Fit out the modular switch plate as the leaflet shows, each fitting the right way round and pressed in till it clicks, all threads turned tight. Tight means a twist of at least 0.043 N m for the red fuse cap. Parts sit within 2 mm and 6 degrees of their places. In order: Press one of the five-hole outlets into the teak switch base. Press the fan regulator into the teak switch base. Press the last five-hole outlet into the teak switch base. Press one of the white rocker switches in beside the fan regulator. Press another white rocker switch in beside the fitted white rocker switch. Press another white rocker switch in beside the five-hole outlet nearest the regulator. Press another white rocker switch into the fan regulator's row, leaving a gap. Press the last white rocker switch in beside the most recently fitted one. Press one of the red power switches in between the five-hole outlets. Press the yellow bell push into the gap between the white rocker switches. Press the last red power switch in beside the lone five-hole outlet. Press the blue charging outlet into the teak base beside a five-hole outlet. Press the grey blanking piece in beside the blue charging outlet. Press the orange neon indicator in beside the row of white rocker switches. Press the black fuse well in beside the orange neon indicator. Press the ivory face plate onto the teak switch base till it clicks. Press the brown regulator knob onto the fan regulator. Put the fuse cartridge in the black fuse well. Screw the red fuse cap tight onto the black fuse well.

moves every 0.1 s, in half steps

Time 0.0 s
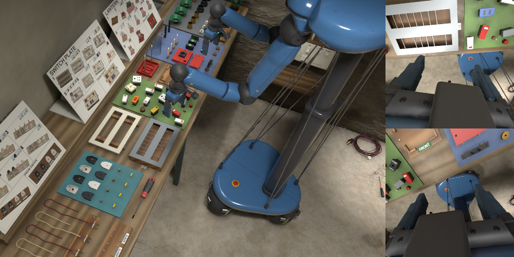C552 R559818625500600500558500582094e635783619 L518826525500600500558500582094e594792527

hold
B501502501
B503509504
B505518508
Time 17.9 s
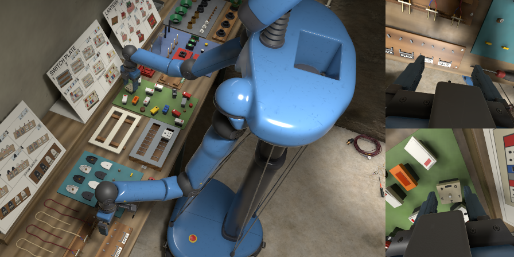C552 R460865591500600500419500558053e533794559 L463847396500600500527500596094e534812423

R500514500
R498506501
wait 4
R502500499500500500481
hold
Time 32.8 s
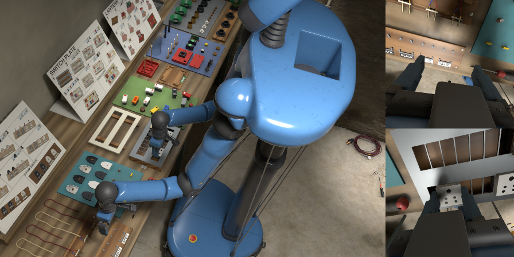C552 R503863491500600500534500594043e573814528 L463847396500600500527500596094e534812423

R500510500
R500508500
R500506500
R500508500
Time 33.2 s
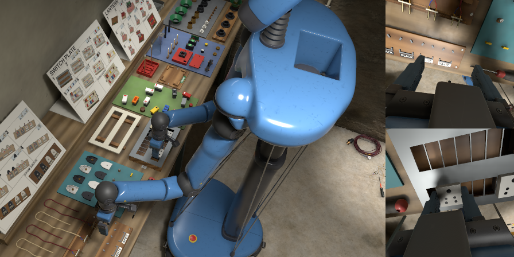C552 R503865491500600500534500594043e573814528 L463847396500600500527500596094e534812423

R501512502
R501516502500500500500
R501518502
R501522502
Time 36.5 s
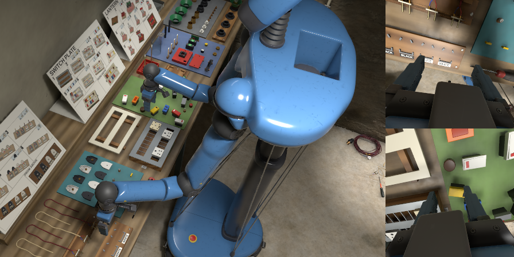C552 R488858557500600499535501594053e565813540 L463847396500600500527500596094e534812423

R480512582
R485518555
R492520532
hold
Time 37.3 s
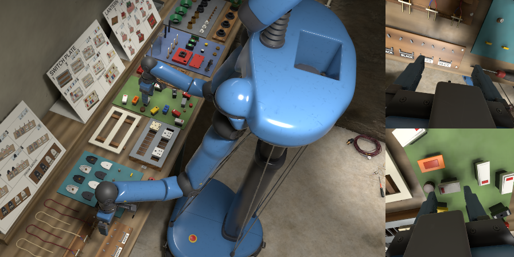C552 R484862571500600500536500593053e560811545 L463847396500600500527500596094e534812423

R500502500
R500508500500502500500
R500516500
R500522500
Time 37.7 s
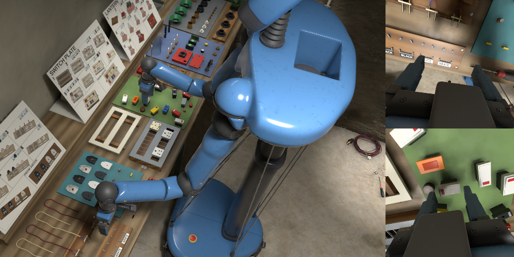C552 R484864571500600500537500593053e560811545 L463847396500600500527500596094e534812423

R500520500
R500514500
R500508500
hold
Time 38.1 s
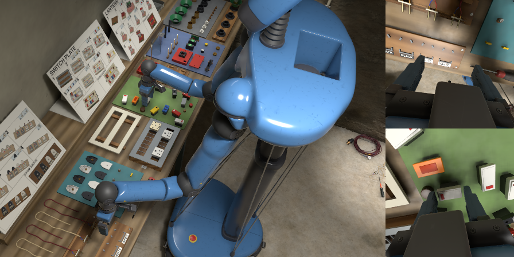C552 R484867571500600500537500593053e560811545 L463847396500600500527500596094e534812423

hold
hold
R500500500500500500481
hold
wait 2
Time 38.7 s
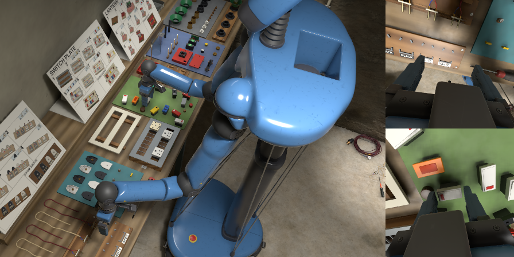C552 R484868571500600500537500593048e560811545 L463847396500600500527500596094e534812423

hold
hold
R502492499
R502478499
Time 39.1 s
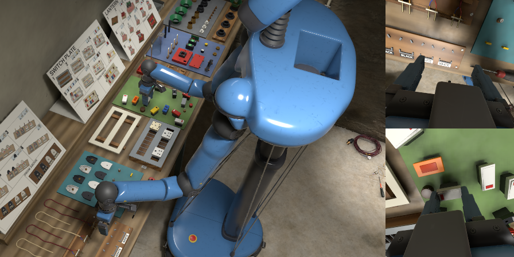C552 R484867571500600500537500593043e560811545 L463847396500600500527500596094e534812423

R500462500
R500450500
R502446492500508500500
R505452471500526500500
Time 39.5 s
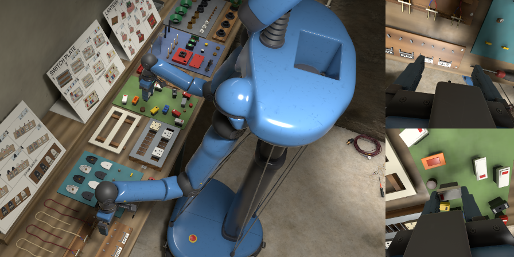C552 R485856569499600500542500591043e560811545 L463847396500600500527500596094e534812423

R512464445499548498500
R516482418499568498500
R519496404500580500500
R518500400500586500500
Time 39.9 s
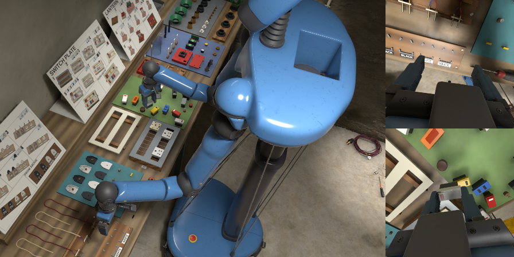C552 R488852551500600501582500557043e564813540 L463847396500600500527500596094e534812423

R518500400498588501500
R518500400498588501500
R521502403497584499500
R518504410497578499500
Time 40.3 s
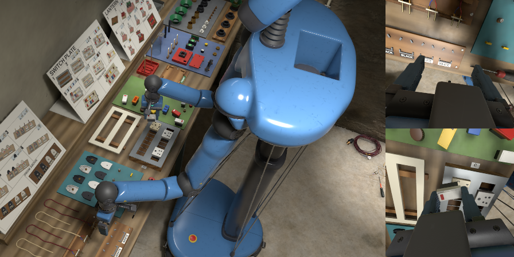C552 R492853529500600500600500496043e569814535 L463847396500600500527500596094e534812423

R515508424500566500500
R510512449500544500500
R506512472498524501500
R501508490498510501500
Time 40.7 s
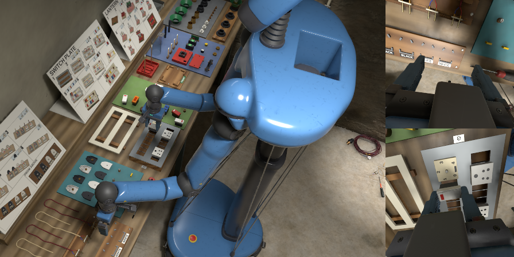C552 R494855519500600500594500467043e571814533 L463847396500600500527500596094e534812423

R499502498
hold
hold
R500500500
R501506502
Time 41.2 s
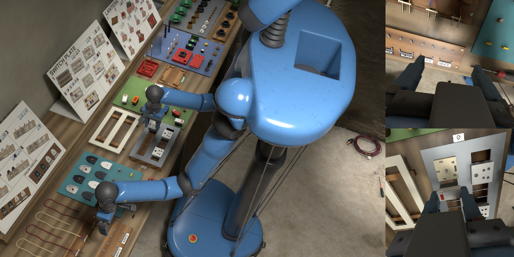C552 R494855519500600500594500467043e571814533 L463847396500600500527500596094e534812423

R501510502500502500500
R501510502
R500510500
R500510500
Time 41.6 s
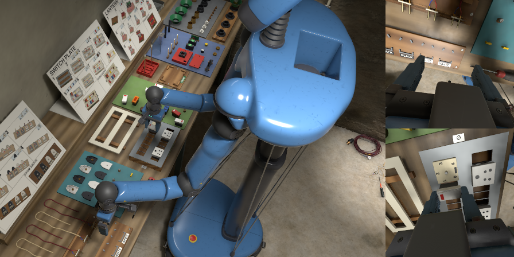C552 R494857520500600500594500466043e572814533 L463847396500600500527500596094e534812423

R502510499
R502510499
R500510500
R500510500
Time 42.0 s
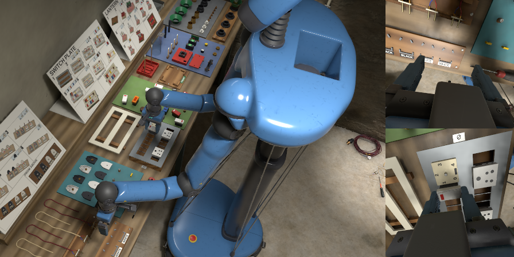C552 R494860519500600500594500466043e572815533 L463847396500600500527500596094e534812423

R500510500
R500510500
R500510500
R500510500
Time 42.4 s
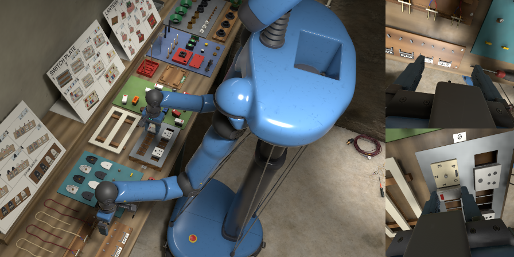C552 R494862519500600500594500466043e572815533 L463847396500600500527500596094e534812423

R500510500
R500510500
R500510500
R500510500
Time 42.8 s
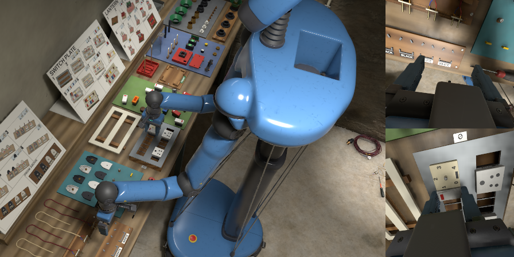C552 R494865519500600500594500466043e573815533 L463847396500600500527500596094e534812423

R500508500
R500510500
R500512500
R500516500
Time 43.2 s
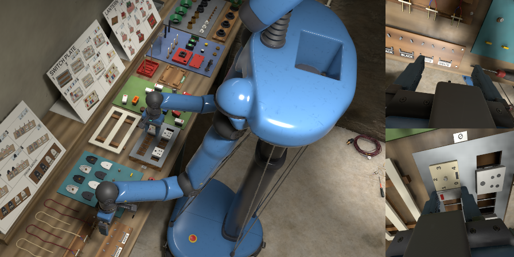C552 R494865519499600500594501466043e573815533 L463847396500600500527500596094e534812423

R500520500
R500522500
R498500501
hold
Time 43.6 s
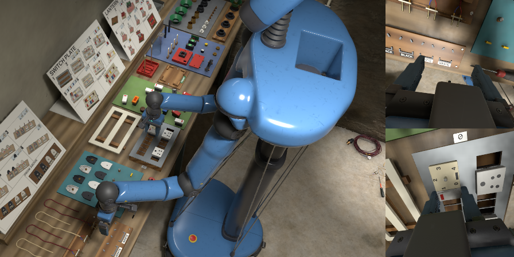C552 R494865520500600500594500466043e573815533 L463847396500600500527500596094e535812423

hold
hold
hold
hold
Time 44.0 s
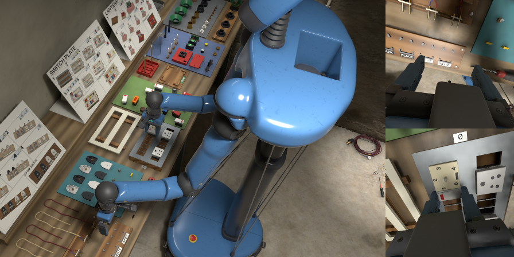C552 R494865520500600500594500466043e573815533 L463847396500600500527500596094e534812423

R500500500500500500510
hold
hold
hold
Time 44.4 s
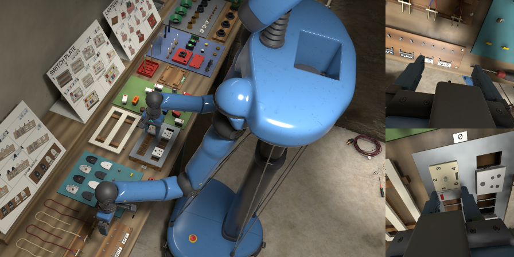C552 R494865520500600500594500466043e573815533 L463847396500600500527500596094e534812423

hold
hold
R500490500
R500470500
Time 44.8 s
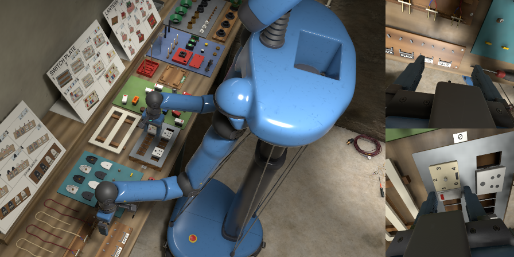C552 R494864520500600500594500466053e573815533 L463847396500600500527500596094e534812423

R493460507500490500500
R476470530499468498500
R458484553501444497500
R442494573500424500500
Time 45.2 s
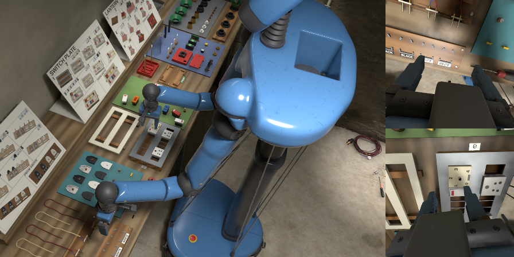C552 R489858526500600500599500489053e567814534 L463847396500600500527500596094e534812423

R433498584500412500500
R429500589500408500500
R430498591501406502500
R429498593501402502500
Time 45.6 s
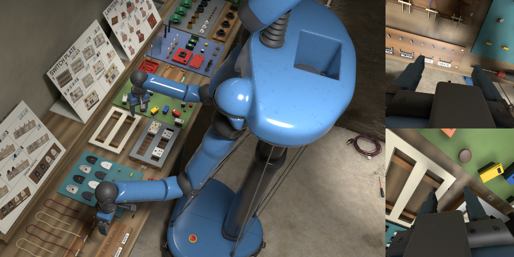C552 R474858545500600499584500554053e553809538 L463847396500600500527500596094e534812423

R426498596501400502500
R428502592501402502500
R431508585501408502500
R447516565501430502500
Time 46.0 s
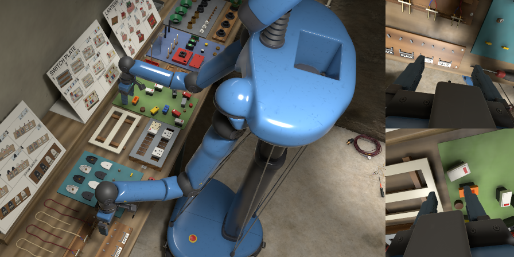C552 R460859563500600499534500594053e536799547 L463847396500600500527500596094e534812423

R468520540501456502500
R486516519503478501500
R496506505
hold
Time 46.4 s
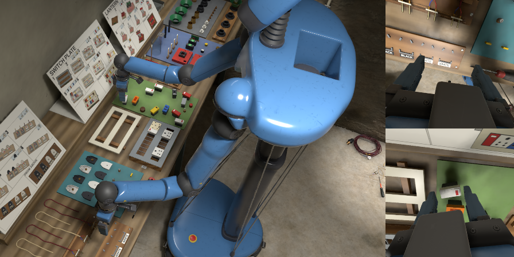C552 R454862571500600500505500600053e531795550 L463847396500600500527500596094e534812423

R501500497500500500500
R500500500
hold
R500506500
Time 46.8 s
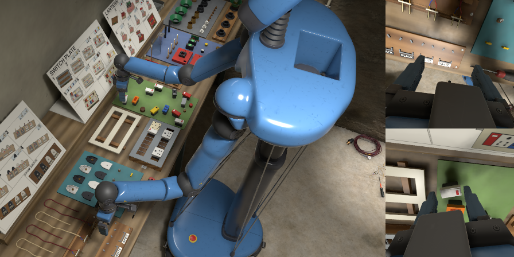C552 R454862571500600500505500600053e531795550 L463847396500600500527500596094e534812423

R500512500
R501516502
R501520502
R500520500
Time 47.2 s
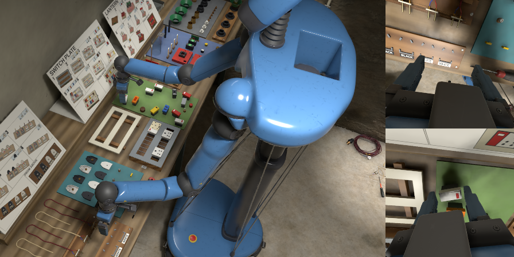C552 R454866571500600500505500600053e530794551 L463847396500600500527500596094e534812423

R500512500
R500504500
hold
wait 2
R500500500500500500481
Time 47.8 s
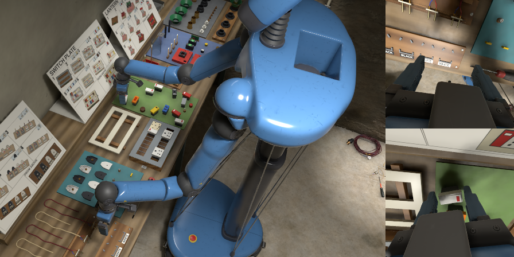C552 R454867571500600500505500600053e530794551 L463847396500600500527500596094e534812423

hold
hold
hold
hold
hold
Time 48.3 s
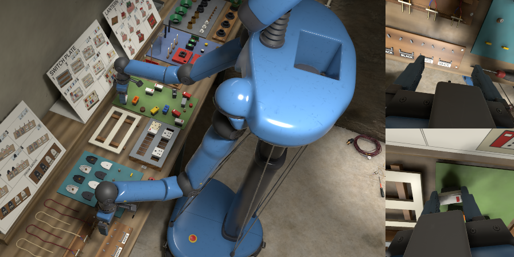C552 R454868571500600500505500600043e530794551 L463847396500600500527500596094e534812423

hold
R502486499
R502470499
R500456500
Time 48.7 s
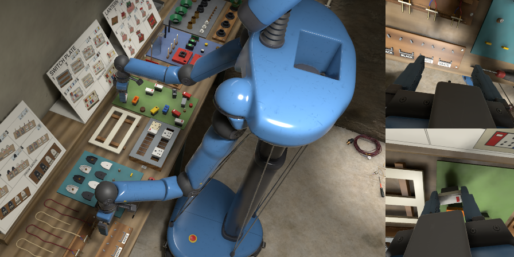C552 R454863571500600500505500600043e531795550 L463847396500600500527500596094e534812423

R500444500
R512446485500492500500
R527456464500478500500
R541476438500460500500
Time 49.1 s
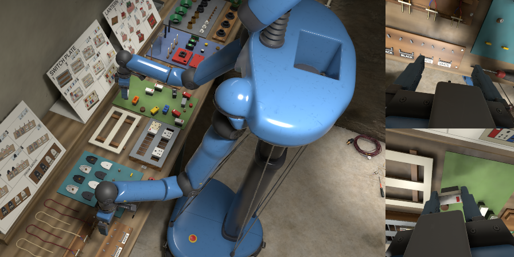C552 R457853566499600501494499600043e535798548 L463847396500600500527500596094e534812423

R554490417499448498500
R563500409499442498500
R563502407499440498500
R563502407499440498500
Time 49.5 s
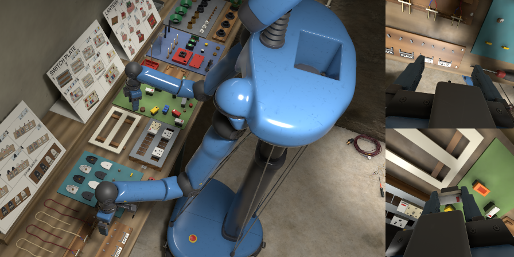C552 R471852546500600500452500588043e548807540 L463847396500600500527500596094e534812423

R563500407499440498500
R563502409499440498500
R562502408500438500500
R559504411500442500500
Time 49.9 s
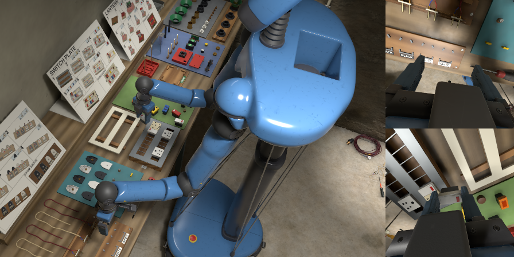C552 R484852526499600501418499557043e561812534 L463847396500600500527500596094e534812423

R555506419499448498500
R542510440499460498500
R525514462499476498500
R512512482497488499500
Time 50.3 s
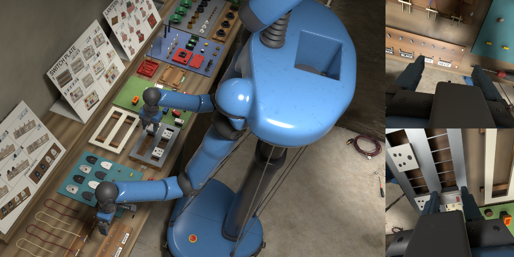C552 R492855514500600500406500535043e568814531 L463847396500600500527500596094e534812423

R504506495
hold
hold
hold
R501502497
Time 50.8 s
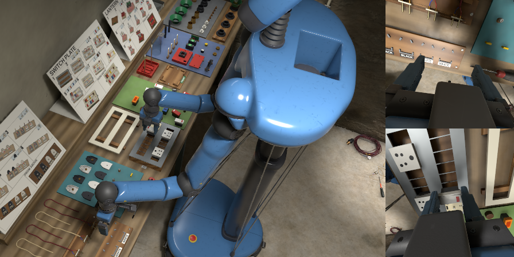C552 R492855514500600500406500534043e568814531 L463847396500600500527500596094e534812423

R501504497
R500506500
R500508500
R500510500
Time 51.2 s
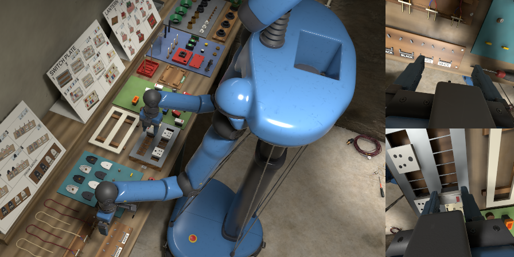C552 R492857514500600500406500534043e569814531 L463847396500600500527500596094e534812423

R500510500
R500510500
R500510500
R500510500
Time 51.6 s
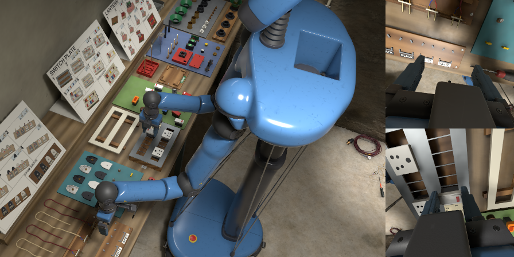C552 R492859514500600500406500534043e569814531 L463847396500600500527500596094e534812423

R500510500
R500510500
R503510501
R503510501
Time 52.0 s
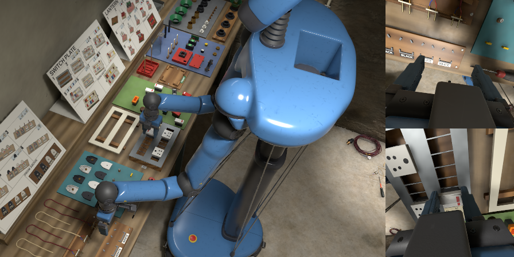C552 R492861514500600500406500534043e569814532 L463847396500600500527500596094e534812423

R500508500
R500510500
R500510500
R500510500
